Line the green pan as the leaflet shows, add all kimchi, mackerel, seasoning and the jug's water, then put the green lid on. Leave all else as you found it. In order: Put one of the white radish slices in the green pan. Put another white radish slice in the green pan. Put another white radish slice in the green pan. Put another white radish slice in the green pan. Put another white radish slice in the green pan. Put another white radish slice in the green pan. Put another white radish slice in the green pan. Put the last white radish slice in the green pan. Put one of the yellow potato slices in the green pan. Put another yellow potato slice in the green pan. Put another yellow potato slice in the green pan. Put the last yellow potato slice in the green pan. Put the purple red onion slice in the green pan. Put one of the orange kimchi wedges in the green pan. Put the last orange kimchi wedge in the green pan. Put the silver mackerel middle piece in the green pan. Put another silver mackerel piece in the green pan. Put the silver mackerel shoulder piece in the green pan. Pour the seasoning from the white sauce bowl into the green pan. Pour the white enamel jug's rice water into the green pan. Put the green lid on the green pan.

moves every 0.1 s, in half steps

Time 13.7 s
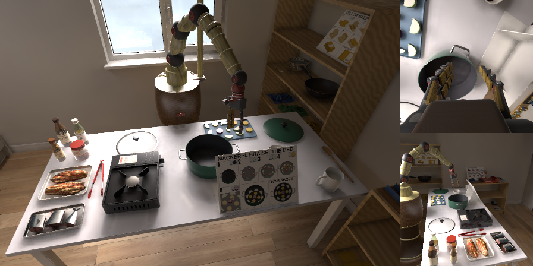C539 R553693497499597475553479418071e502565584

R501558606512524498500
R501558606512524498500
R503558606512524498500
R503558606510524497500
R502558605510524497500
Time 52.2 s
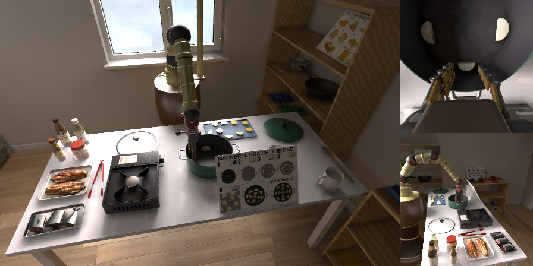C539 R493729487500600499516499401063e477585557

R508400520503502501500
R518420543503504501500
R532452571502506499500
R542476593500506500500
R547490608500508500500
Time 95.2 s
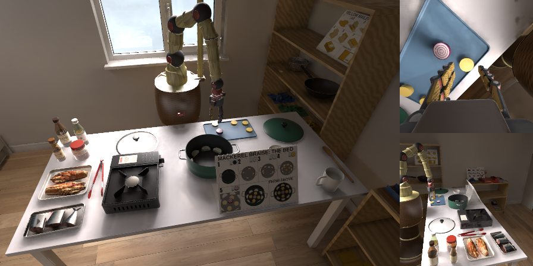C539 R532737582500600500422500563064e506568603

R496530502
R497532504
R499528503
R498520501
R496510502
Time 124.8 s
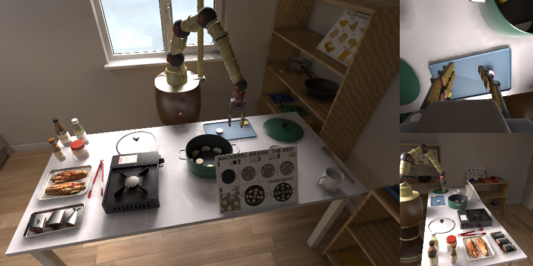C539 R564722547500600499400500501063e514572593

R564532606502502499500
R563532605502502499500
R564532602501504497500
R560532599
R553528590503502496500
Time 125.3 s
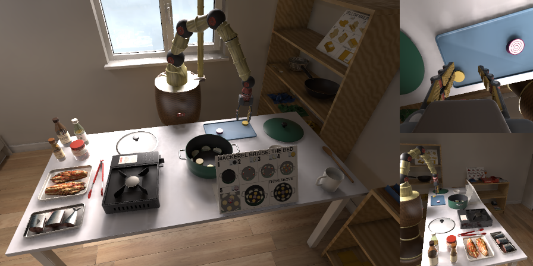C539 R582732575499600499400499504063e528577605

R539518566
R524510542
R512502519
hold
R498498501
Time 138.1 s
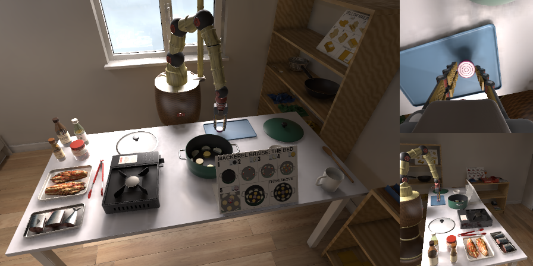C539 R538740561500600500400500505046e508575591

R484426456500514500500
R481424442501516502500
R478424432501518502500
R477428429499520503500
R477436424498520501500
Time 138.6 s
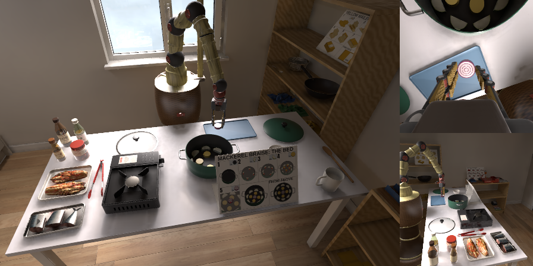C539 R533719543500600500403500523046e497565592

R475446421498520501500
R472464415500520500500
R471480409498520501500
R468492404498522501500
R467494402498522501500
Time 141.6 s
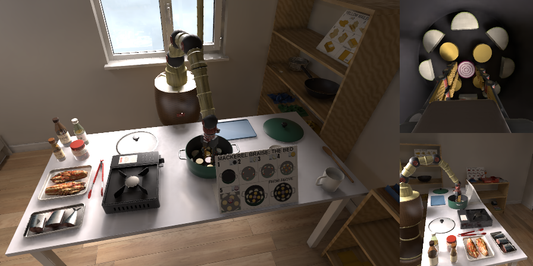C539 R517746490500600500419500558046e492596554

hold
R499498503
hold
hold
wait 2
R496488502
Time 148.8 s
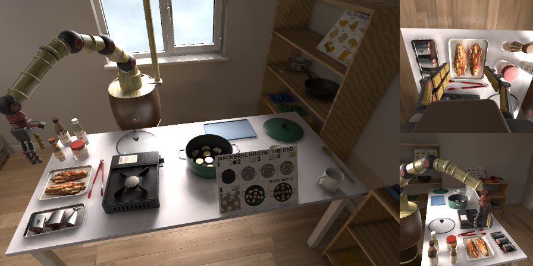C539 R307691448501600500477500597090e344586540

R527586486498506501500
R530604484498508501500
R532608483498508501500
R530604484498506501500
R528592485498506501500
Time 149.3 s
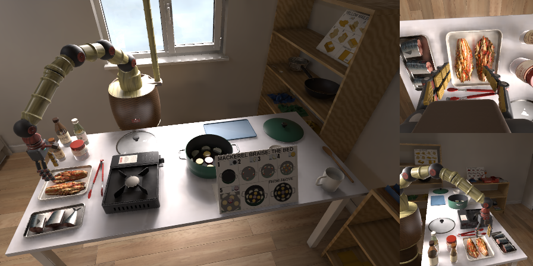C539 R314720443500600501484499599086e345602531

R520566492
R513540495498502501500
R506514499
hold
hold
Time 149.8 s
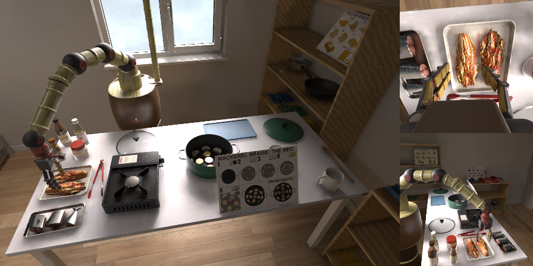C539 R317731441500600500486500599086e346609528

hold
hold
hold
R504496503
hold
R505496504
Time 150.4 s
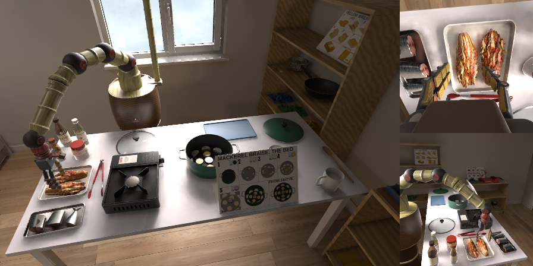C539 R318731441500600500486500599086e346609528

hold
hold
R501496502
R501500502500500500494
R499508503
R499518503
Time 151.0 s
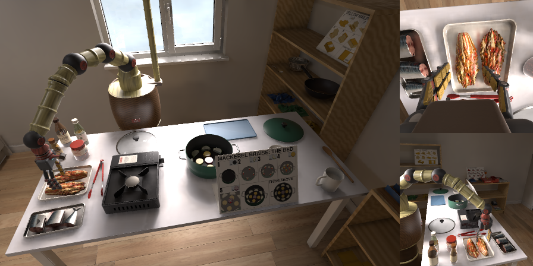C539 R318732441500600500486500599085e346609528

R497530504
R497538504
R500544504498498501500
R501540502
R502536504
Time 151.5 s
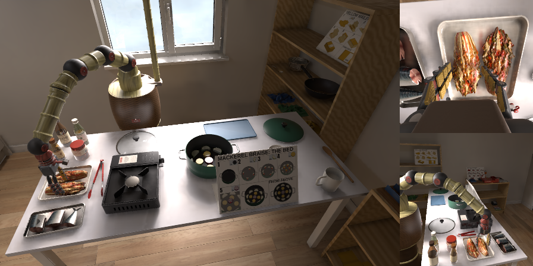C539 R317744441500600500485500599080e345617526

R501526502
R501516502
R502506504
hold
hold
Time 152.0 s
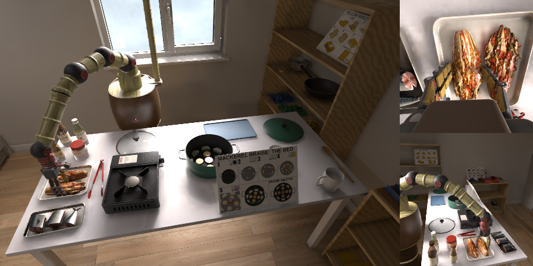C539 R317748441500600500485500599080e345620525

hold
R501498502500500500490
R501498502500500500490
R502496504500500500490
R502496504
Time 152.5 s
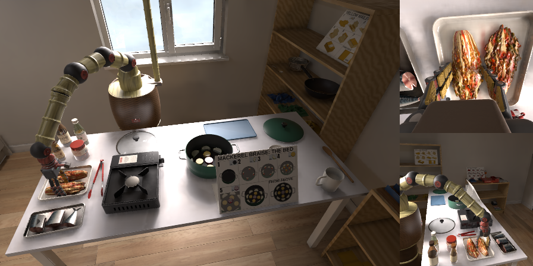C539 R317748441500600500485500599074e344620525

R502496504500500500490
R501498502500500500490
R501498502500500500490
R500498504500500500490
R501498506500500500490
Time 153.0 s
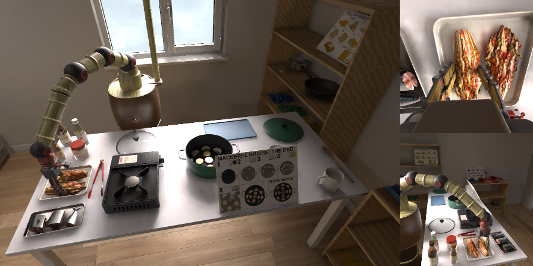C539 R317748441500600499485501599057e344620525

R503498505500500500490
R502498504501500502490
R502498504501500502490
R502498504500500500490
R500498504500500500490
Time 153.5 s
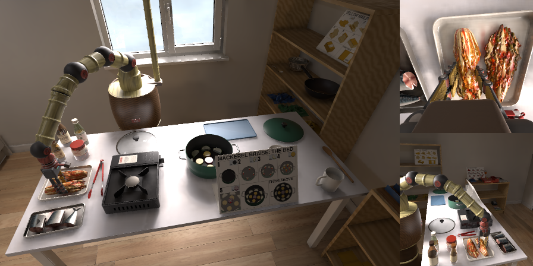C539 R317748441501600499485501599040e344619525

R499498503501500502490
R501498502
hold
R503494501500500500500
R503492501
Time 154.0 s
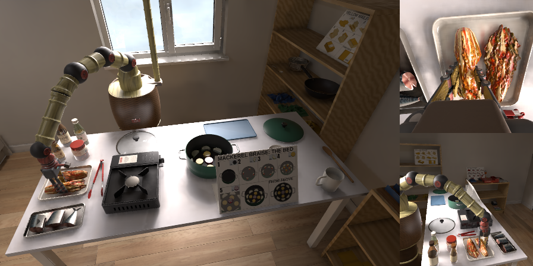C539 R317748441500600500485500599034e344620525

R501484502
R502474504
R501462502
R502452504
R511434503500496500500
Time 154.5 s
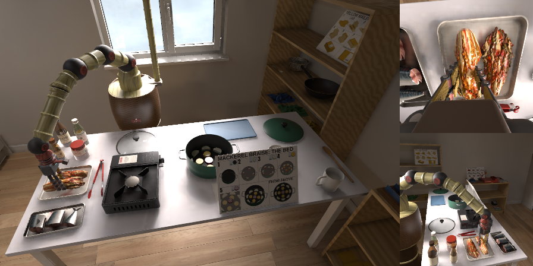C539 R317740441500600500485500599034e345615526

R523422506500490500500
R544422511500482500500
R565430516502474499500
R577436519503470501500
R583438518503468501500
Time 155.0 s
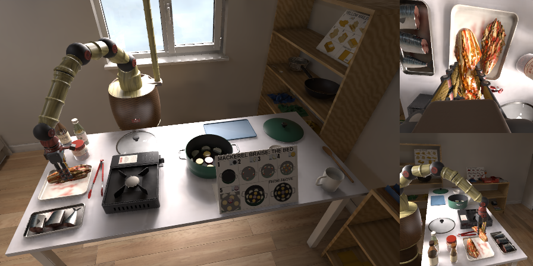C539 R332722445500600500464500593034e353598531

R586442518502466499500
R586442518502466499500
R589452519502466499500
R592462522500466500500
R595478523502466499500
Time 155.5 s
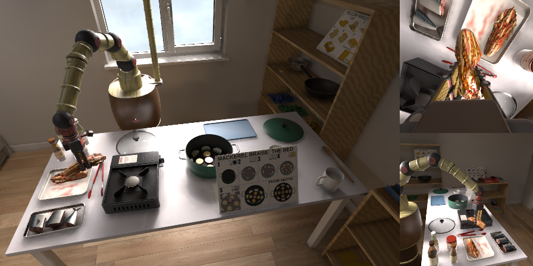C539 R356711450499600499437500577033e366584537

R599486521502466499500
R601494522502466499500
R602496524499466498500
R601494524499468498500
R598494524502468499500
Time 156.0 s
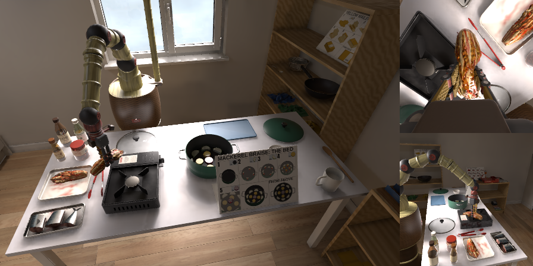C539 R384710455500600500416500554033e380579541

R600494523502466499500
R600496523500466500500
R599494521499466498500
R598494524501466497500
R598494524502468499500
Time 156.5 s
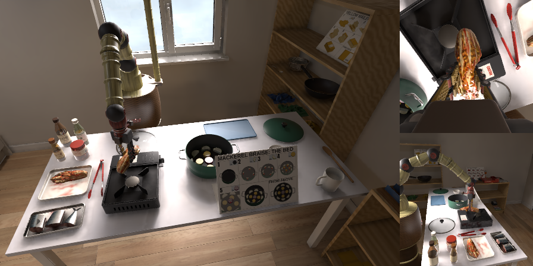C539 R411710461500600500403500524033e393578544

R597496522500468500500
R599494521499466498500
R597494522499466498500
R597494522499466498500
R597496522501466497500
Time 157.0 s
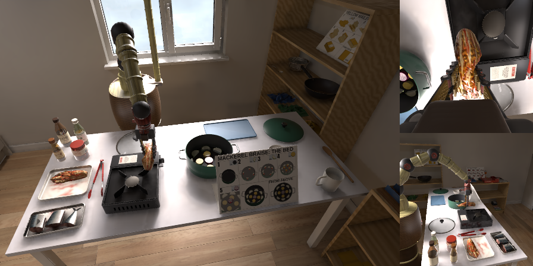C539 R436710466499600500400499495033e407578547

R597494522501468497500
R597494522500468500500
R595494523500466500500
R597494522499466498500
R597494522501466497500
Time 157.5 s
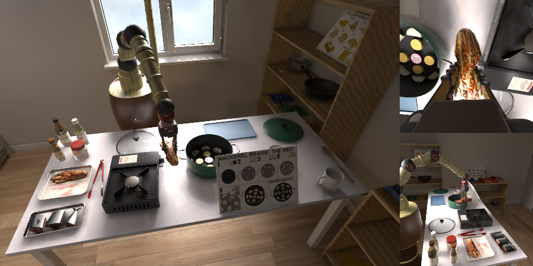C539 R466710472499600500408499461033e420582549

R597494522501466497500
R597494522499468498500
R597494522499468498500
R597496522499466498500
R595496523499466498500
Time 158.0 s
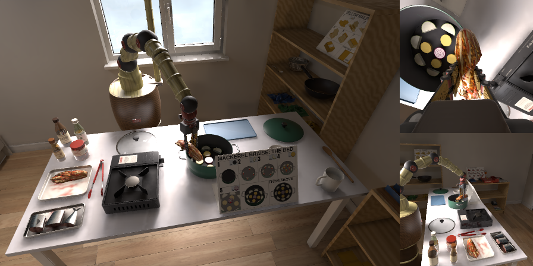C539 R493710477500600500425500434033e434589551

R592494522499468498500
R583494520499472498500
R559494514499478498500
R537494510499486498500
R516492505
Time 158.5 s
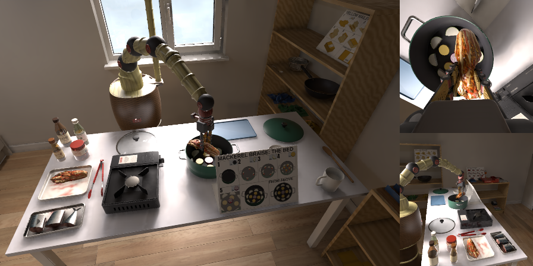C539 R510710481500600500440500420033e444596552

hold
R496496502502500499500
hold
hold
hold
hold
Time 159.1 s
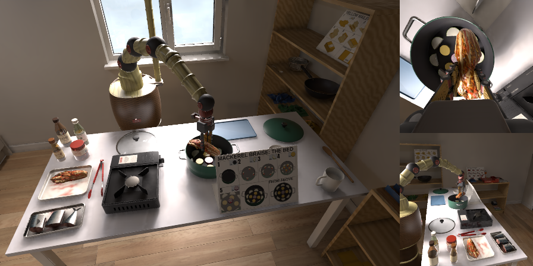C539 R511710481500600501440500420033e445597552

R495492503
R492492502
hold
hold
hold
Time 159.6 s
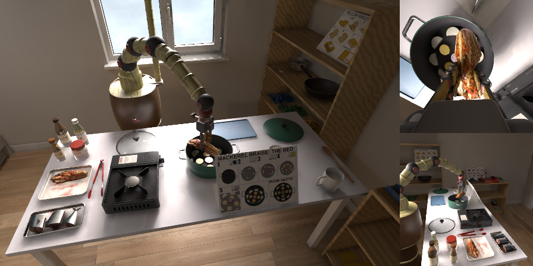C539 R510710481500600501440501420033e444597552

R499506503
R499518503
R499540503
R502556504497500499500
R501568506
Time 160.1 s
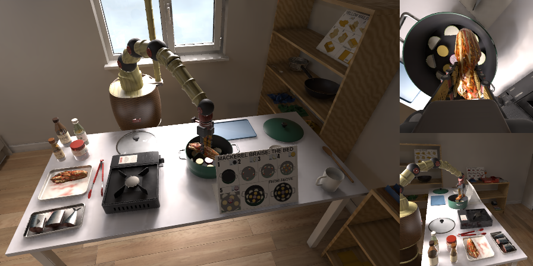C539 R510719481500600500440500420033e446602551

R501570506
R502564504
R500558504
R499544503
R497532504
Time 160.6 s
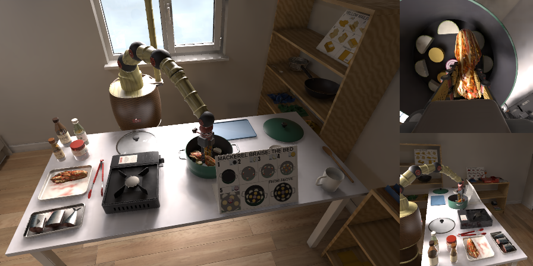C539 R511737482500600500440500420033e449612548

R496520502
R496510502499498498540
R498502501499498498540
R498496501500500500540
R498494501500500500540
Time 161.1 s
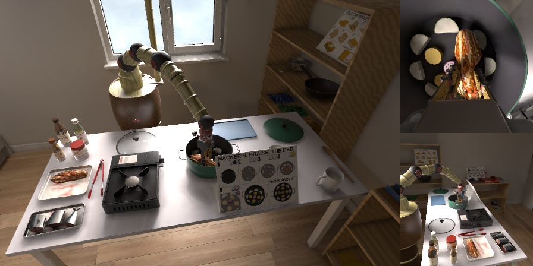C539 R511741482500600500440500420033e450615548

R499494503500500500540
R497494504500500500533
hold
hold
R496496502
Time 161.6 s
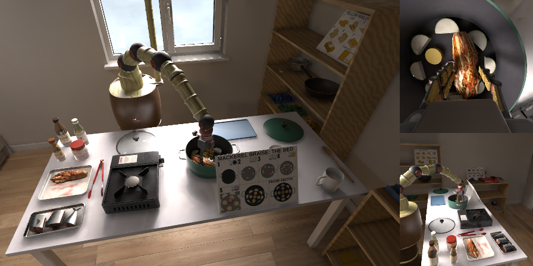C539 R511741482500600500440500420071e450615548

hold
hold
hold
hold
R497488504
R497478504
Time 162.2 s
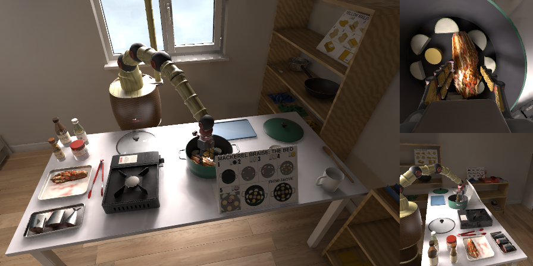C539 R511741482500600500440500420075e450615548

R499462503
R498446501
R498424501
R495410503500502500500
R483408502500506500500
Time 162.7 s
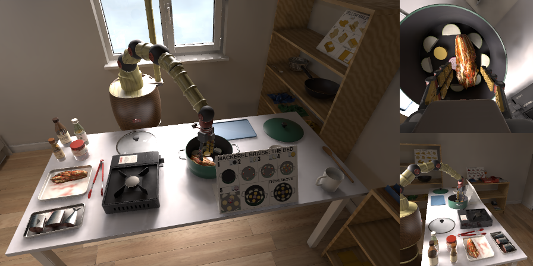C539 R511725482500600500440500420075e447604550

R465418498500510500500
R434442494500520500500
R406466492500530500500
R383486491501538502500
R373492489501542502500
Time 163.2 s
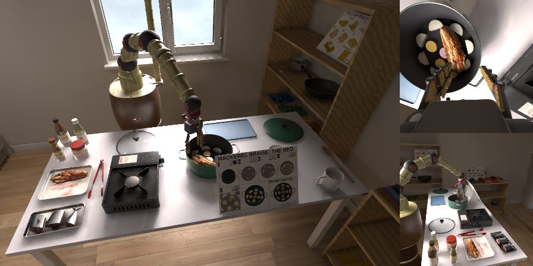C539 R492712480500600499424500435075e435588552

R369496491500542500500
R369496491500542500500
R371496490501542502500
R371496490501542502500
R371498490501542502500
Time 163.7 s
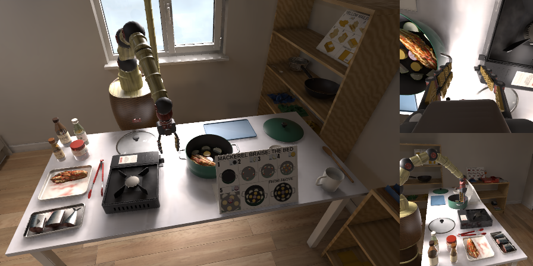C539 R457712477500600499404500471075e417578552

R370498488501542502500
R369498491501542502500
R371496490500542500500
R371496490498542501500
R368496489499542503500
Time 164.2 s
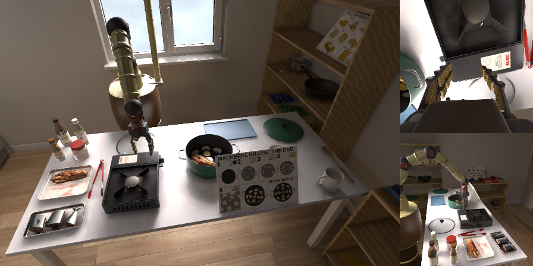C539 R422712474501600499401501510075e399573551

R370496488501542502500
R371498490501542502500
R370498488499544503500
R370498488499542503500
R371496490501542502500
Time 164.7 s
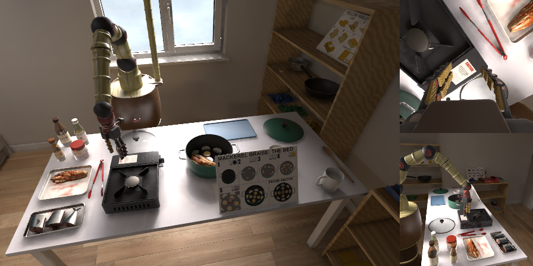C539 R387713470500600500413500549075e382573549

R371498490501542502500
R372502488499542503500
R373508489499542503500
R377518489499542503500
R380530490499542503500
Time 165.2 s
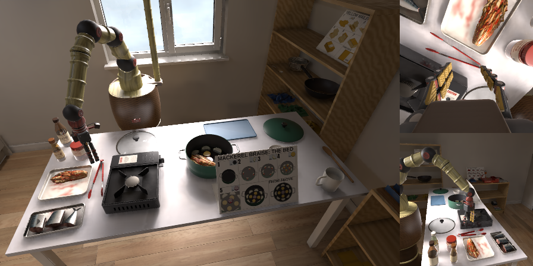C539 R352715467500600500439500579075e365577546

R383544491499542503500
R386548489498542501500
R394546492498538501500
R404542493499534503500
R430530496499526503500
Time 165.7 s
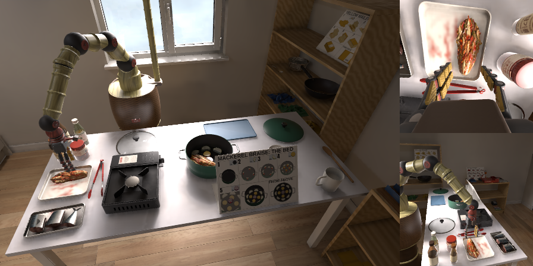C539 R322728465500600501472499596075e348590540

R458516497499516503500
R483504498499508503500
hold
hold
hold
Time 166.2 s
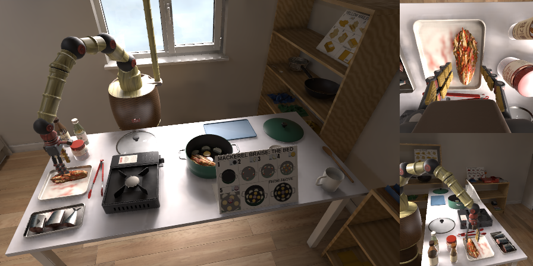C539 R316730464500600501480499598075e345593539

hold
R503498501
R505498502
hold
hold
hold
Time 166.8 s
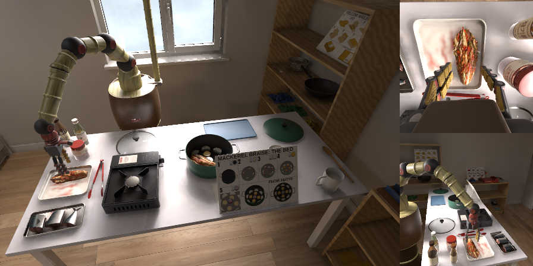C539 R317731464499600501480499598075e345593539

R500504500500500500504
R500514500
R500526500497500499500
R499536498
R498542501
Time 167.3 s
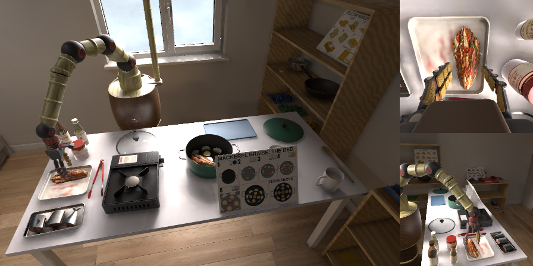C539 R316738463500600500480500598079e344597537

R500544500
R500538500
R502532504
R502522504
R501512502
